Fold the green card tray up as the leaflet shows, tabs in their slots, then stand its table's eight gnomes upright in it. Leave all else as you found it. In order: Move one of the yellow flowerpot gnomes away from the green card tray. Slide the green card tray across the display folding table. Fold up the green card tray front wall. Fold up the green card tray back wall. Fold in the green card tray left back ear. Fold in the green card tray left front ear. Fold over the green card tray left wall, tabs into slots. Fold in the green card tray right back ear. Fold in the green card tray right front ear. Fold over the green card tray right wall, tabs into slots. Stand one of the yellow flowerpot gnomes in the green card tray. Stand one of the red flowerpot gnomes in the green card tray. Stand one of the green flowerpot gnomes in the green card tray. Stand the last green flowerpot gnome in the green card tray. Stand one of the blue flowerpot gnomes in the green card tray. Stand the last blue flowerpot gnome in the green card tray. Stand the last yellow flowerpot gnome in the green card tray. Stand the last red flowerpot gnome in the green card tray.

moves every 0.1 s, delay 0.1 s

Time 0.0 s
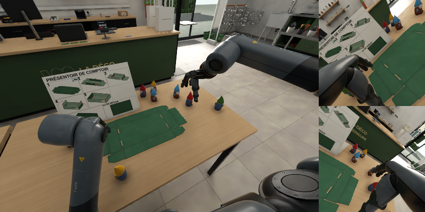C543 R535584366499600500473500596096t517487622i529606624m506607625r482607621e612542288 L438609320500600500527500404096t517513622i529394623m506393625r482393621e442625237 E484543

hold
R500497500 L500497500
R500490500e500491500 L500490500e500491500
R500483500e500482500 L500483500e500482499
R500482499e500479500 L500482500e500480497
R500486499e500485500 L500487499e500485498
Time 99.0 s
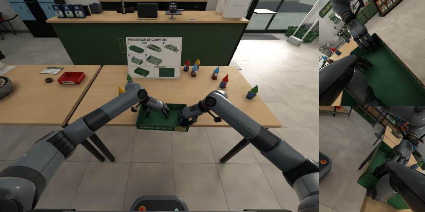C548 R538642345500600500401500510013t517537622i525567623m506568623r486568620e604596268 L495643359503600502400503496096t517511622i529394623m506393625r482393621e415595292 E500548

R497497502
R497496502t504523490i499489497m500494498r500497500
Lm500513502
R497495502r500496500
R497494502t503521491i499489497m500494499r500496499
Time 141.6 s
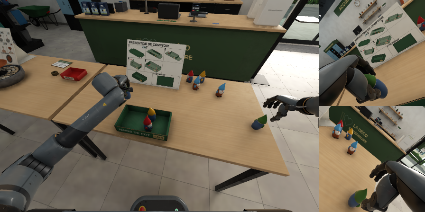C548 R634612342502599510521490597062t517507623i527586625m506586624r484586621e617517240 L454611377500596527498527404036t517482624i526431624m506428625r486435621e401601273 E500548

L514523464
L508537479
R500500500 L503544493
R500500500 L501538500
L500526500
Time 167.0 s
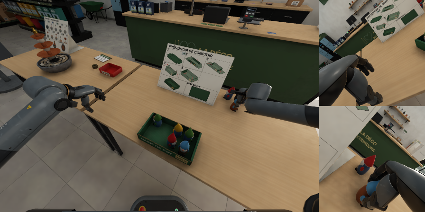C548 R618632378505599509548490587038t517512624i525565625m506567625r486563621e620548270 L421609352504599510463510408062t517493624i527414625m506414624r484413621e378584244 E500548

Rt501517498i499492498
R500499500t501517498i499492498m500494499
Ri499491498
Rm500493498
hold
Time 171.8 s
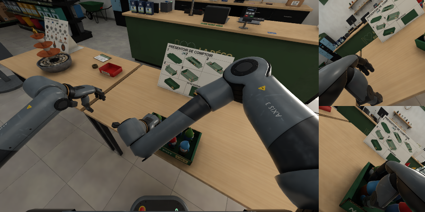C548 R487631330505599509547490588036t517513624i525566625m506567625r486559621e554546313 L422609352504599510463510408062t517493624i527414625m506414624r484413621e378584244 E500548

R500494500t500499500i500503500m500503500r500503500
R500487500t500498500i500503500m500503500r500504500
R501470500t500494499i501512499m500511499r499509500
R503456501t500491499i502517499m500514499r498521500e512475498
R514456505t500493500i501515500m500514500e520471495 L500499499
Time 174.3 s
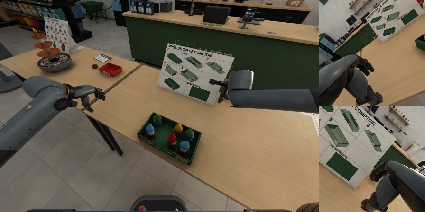C548 R586611371505599509547490587063t517507623i527586625m506586625r484586621e616531272 L422609352504599510463510408062t517493624i527414625m506414624r484413621e378584244 E500548

R551501521e500500500
R551501521500500499500
R550500521
R551501521
R551501521
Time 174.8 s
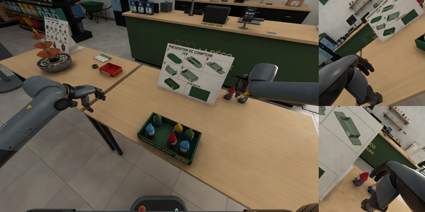C548 R613611382505599509547490588063t517507623i527586625m506586625r484586621e616532273 L422609352504599510463510408062t517493624i527414625m506414624r484413621e378584244 E500548

R551500521
R547500520e489506520
R529500513
R509499505
L499500499
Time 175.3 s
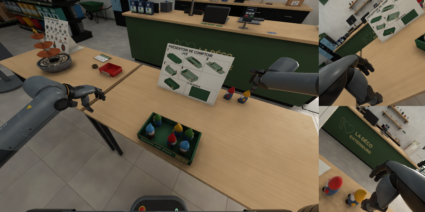C548 R637612392505599509547490588063t517507623i527586625m506586625r484586621e612535281 L422609352504599510463510408062t517493624i527414625m506414624r484413621e378584244 E500548

hold
R500500500
hold
R500509501t500507501i500496500m500495500r500495500
R500524501
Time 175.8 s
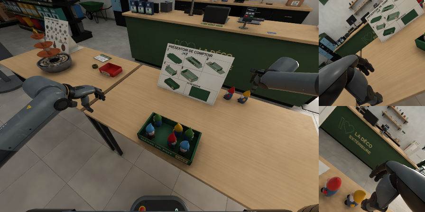C548 R637612392505599510547489587063t517507623i527586625m506586625r484586621e612535281 L421609351504599510463510408062t517493624i527414625m506414624r484413621e378584244 E500548

R500533501t500506500i500496500m500495500r500495500
R499533501t500503500i500496500m500495500r500495500
R500528501t500503500i500495500m500495500r500495500
R500526500t499503500i500495500m500495500r500495500
R499520500t499504500i500495500m500494500r500495500
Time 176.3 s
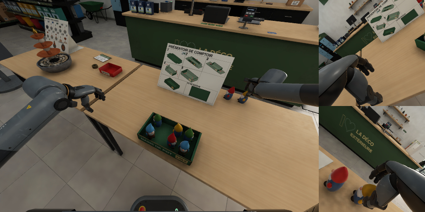C548 R638626392505599509547489587048t517514624i527580625m506579625r485578621e611543285 L421609351504599510463510408062t517493624i527414625m506414624r484413621e378584244 E500548

R500510500500500500500t500498500i499494500m500494500r500495500
Ri499494500m500494500r500495500
Ri499494500m500494500r500495500
Ri499494500m500500499r500495500
Ri499494500r500495500
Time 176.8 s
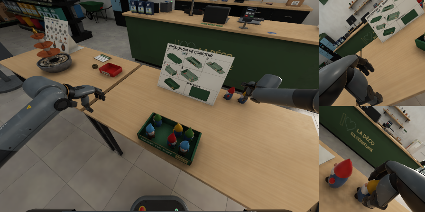C548 R637632393505599509547489587040t517514624i526571625m506570625r485570621e610547286 L421609351504599510463510408062t517493624i527414625m506414624r484413621e378584244 E500548

Ri499493500m500502500r500495500
Rt500504499i500497499m500499500r500496500
Rt500510499i500497499m500497500r500497500
Rt500511499
Rt501510499i500494498m500497499r500498500
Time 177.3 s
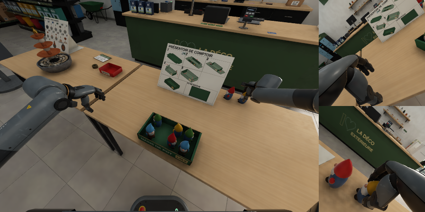C548 R637632393505599509547489587038t517514623i525567625m506570624r486564621e610547286 L421609352504599510463510408062t517493624i527414625m506414624r484413621e378584244 E500548

R500487500t501511499i499492498m500497499
R500466500t502512499i499491498m500496499e503478494
R492453496t502513498e507471487
R479456490e509471480
R466467485
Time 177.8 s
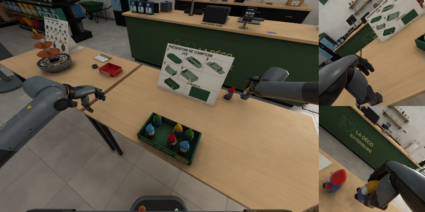C548 R636620392505599510547489587036t517516624i525567625m506569624r486562621e611539283 L421609351504599509463510408062t517493624i527414625m506414624r484413621e378584244 E500548

R457480482t501514498i499490497m500496499
R452489480t502516498i499489497m500495499
R450493479t502517498
R450493479
R450493479e501492493
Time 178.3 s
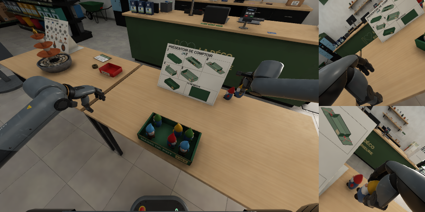C548 R614609383506599509547489587035t517516624i525567625m506569625r486562621e616532272 L421609351504599509463510408062t517493624i527414625m506414624r484413621e378584244 E500548

R450493479e500492496
R450493479e499495499
R450493479500500501500e498496502
R450493479e496496505
R450493479e495496508
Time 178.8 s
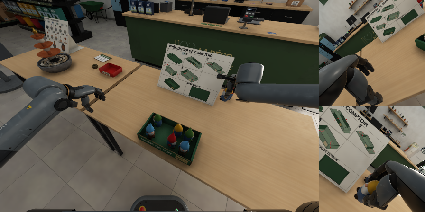C548 R588606372505599510547489587035t517516624i525567625m506569625r486562621e616529270 L421609351504599509463510408062t517493624i527414625m506414624r484413621e378584244 E500548

R451493479e493496511
R451493479e491495514
R451493479e487495518
R452493479
R452493480
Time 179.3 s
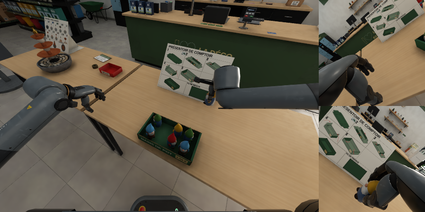C548 R561602360505599510548489587035t517516624i525567625m506569625r486562621e612526277 L421609351504599510463510408062t517493624i527414625m506414624r484413621e378584244 E500548

R451493480
R451495479e475493527
R451496479e471493528
R451497480e468495528
R452499479e465497527
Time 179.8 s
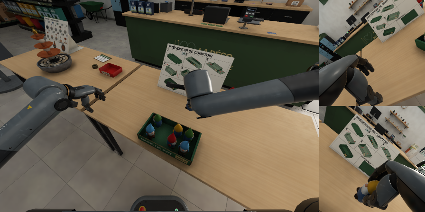C548 R535599349505599509548489587035t517516624i525567625m506569625r486562621e601524290 L421609352504599510463510408062t517493624i527414625m506414624r484413621e378585244 E500548

R452499480500500500500e462498526
R456506482e461503525
R464519485e465509522
R477533490e473517518
R491545496e482523514
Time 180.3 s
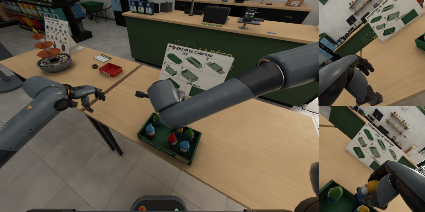C548 R511602339505599509548489587035t517516624i525567625m506569625r486562621e581524304 L422609352504599510463510408062t517493624i527414625m506414624r484413621e378584244 E500548

R499550499
R501550499
R501541499
R500530500e494515505
R500517500
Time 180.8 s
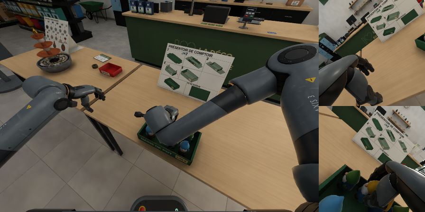C548 R508626338505599509548490587035t517516624i525567625m506569625r486562621e574538310 L421609351504599510463510408062t517493624i527414625m506414624r484413621e378584244 E500548

R501507500
hold
hold
hold
Rt501509499i500495499m500497499
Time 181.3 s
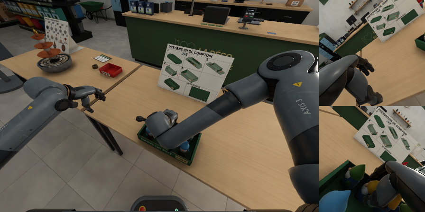C548 R508632338505599509548490587035t517516624i525567625m506569625r486562621e572541310 L421610351504599510463510408062t517493624i527414625m506414624r484413621e378585244 E500548

R500498500t501500500i500499500m500499500
Rt500499500i500501500m500501500r500501500
R500497499t500499500i500502500m500502500r500502500
R500494499t500499500i500502500m500503500r500503500
R500487500t500498500i500503500m500503500r500504500
R500471500t500494500i501512500m500509500r499513500
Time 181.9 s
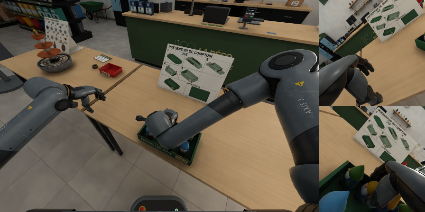C548 R508630338505599509548490587040t517514624i526569625m506571625r486563621e573540310 L421609351504599510463510408062t517493624i527414625m506414624r484413621e378585244 E500548

R502456501t500490500i502516500m500513500r498519500e512473491
R513455505t500493500m500512500r499515500e521471486
R527464510t500498499i501507499r499511500e531477481
R540480515e539485477
R548494519t500502500e540494475
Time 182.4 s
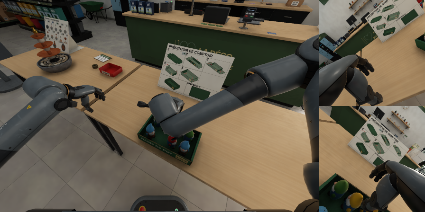C548 R514611340505599509548490587063t517505624i527585625m506586625r484583621e583528304 L422609352504599510463511408062t517493624i527414625m506414624r484413621e378584244 E500548

R551500520e539498473
R551500520e536499471
R550500520e532500471
R550500520e529501471
R551500520e525502472
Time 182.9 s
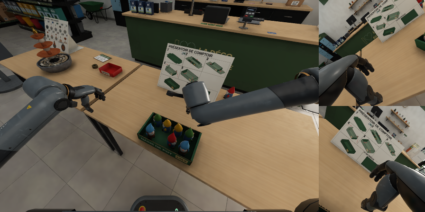C548 R541609351505599509547490587062t517507624i527586625m506586625r484586621e602526289 L421609351504599510463510408062t517493624i527414625m506414624r484413621e378584244 E500548

R551501520e522503473
R550501522500500500500e517502477
R549501524e512501482
R547501527
R546502530
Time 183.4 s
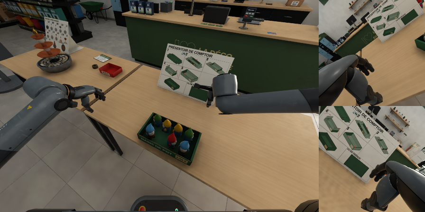C548 R568610363505599509547490588062t517507624i527586625m506586625r484586621e613528276 L421609352504599510463510408062t517493624i527414625m506414624r484413621e378585244 E500548

R545502532
R543502533
R542502534e495502509
R542502535
R542501535
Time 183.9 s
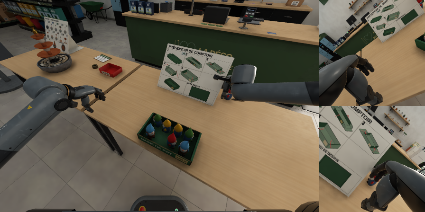C548 R592611380505600509547490588062t517507624i527586625m506586625r484586621e613530277 L421609351504599510463510408062t517493624i527414625m506414624r484413621e378585244 E500548

R542502535
R543502535500500499500
R539502532
R524501520 L500500500
R507500508
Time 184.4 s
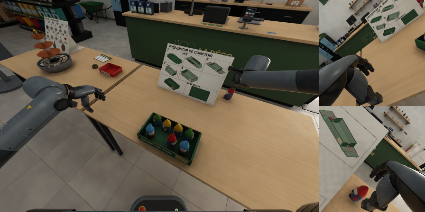C548 R615612398505600508547490588062t517507624i527586625m506586625r484586621e608534286 L421609351504599510463510408062t517493624i527414625m506414624r484413621e378584244 E500548

hold
hold
hold
R500500500
R500508501t500504500i499494500m500495500r500495500e497501503
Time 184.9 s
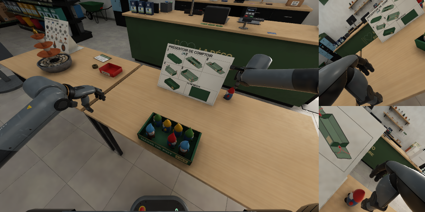C548 R617612400505599509547490588062t517507624i527586625m506586625r484586621e607535288 L422609352504599510463510408062t517493624i527414625m506414624r484413621e378584244 E500548

R499523502e495509507
R498533503t500504500m500495500e494516510
R499533502t500504500i500495500m500495500r500495500e495517509
R500529501t500504500i500495500m500495500r500495500
R500526500i500495500m500494500r500495500
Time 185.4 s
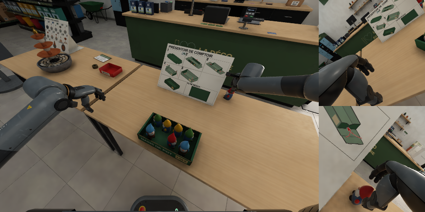C548 R617624401505599509547490588052t517512624i527580625m506581625r484580621e604541291 L422609351504599510463510408062t517493624i527414625m506414624r484413621e378585244 E500548

R499519500t500504500i500495500m500494500r500495500
R500509500t500504500i500495500m500494500r500494500
Rt500504500i500495500m500494500r501494500
Rt499500500i500496500m500494500r501494500
Rt500503499i500499500m500499499r500495500
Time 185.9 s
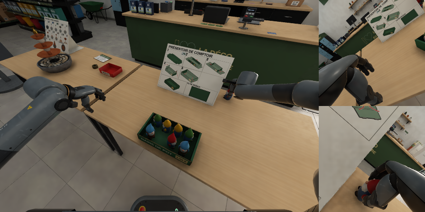C548 R616632401505599509547490588039t517516624i526572625m506572625r485572621e603546293 L421609351504599510463510408062t517493624i527414625m506414624r484413621e378585244 E500548

Rt500510498i500497499m500498498
Rt501517497i500495498m500497498
Rt501517497i499493498m500495498
Ri499491499m500493499r500499500
hold
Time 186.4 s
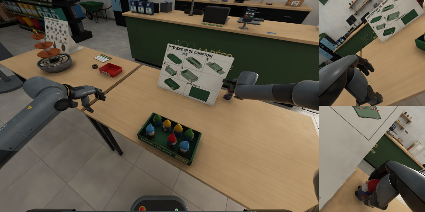C548 R617632401505599509547490588037t516518623i526571624m506572625r486567621e603546293 L421609351504599510463510408062t517493624i527414625m506414624r484413621e378585244 E500548

Rt502515498
R500487500t502510499i500494499m500495499
R499464499t502511499
R491452494t502512498m500495498e508469487
R478455484500501500500
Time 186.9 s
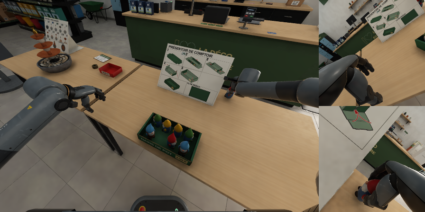C548 R616626400505599509547489587037t517518623i526571625m506572625r486566621e604542291 L421609351504599509463510408062t517493624i527414625m506414624r484413621e378585243 E500548

R466467476500502500500t501514498i499493498m500494498
R458480472500502501500t501515497i499492498
R454488470500502501500t501516497
R453491468499503500500e504488489
R452491468499503500500e501488493
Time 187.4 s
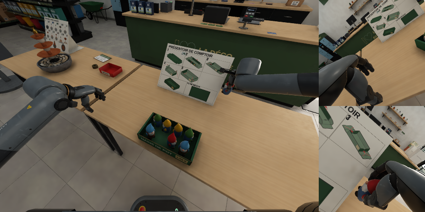C548 R599610389505599510550489586036t517518623i526571625m506572625r486566621e610531281 L421609352504599510463510408062t517493624i527414625m506414624r484413621e378584244 E500548

R452492468499502500500e500491496
R452492468499502500500e499493498
R453492468499502500500e497493501
R453491468500502501500e494493504
R453491468500503501500e491493508
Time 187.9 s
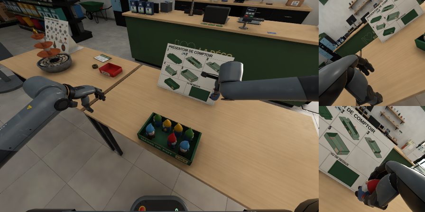C548 R574605372506599509554489584036t517518623i526571625m506572625r486566621e610526279 L421609351504599509463510408062t517493624i527414625m506414624r484413621e378584244 E500548

R452492468499503500500e489493512
R452492468499502500500e485493515
R453492468499502500500e482492517
R453493468499502500500e478493520
R453494468500502500500e474492522
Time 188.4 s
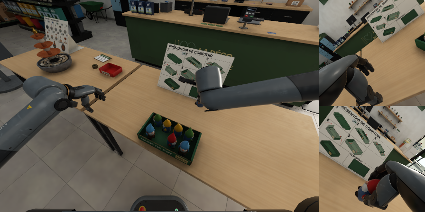C548 R549600355506599509558489581036t517518623i526571625m506572625r486566621e604522285 L422609351504599509463510408062t517493624i527414625m506414624r484413621e378584244 E500548

R453497468500503500500e469493524
R453498468e465495525
R453499468499502500500e461496525
R453499468499502500500t503516497e457497524
R453499468500503500500e453499522
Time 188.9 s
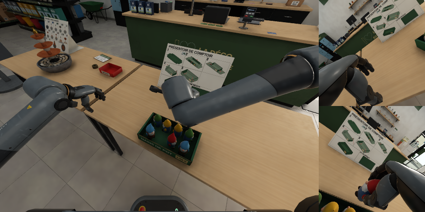C548 R523599338506599509561489578036t517518623i526571625m506572625r486566621e588519298 L422609351504599510463510408062t517493624i527414625m506414624r484413621e378584244 E500548

R455505470e453504520
R460514474499502500500e454508517
R472528482
R487543492
R498553498
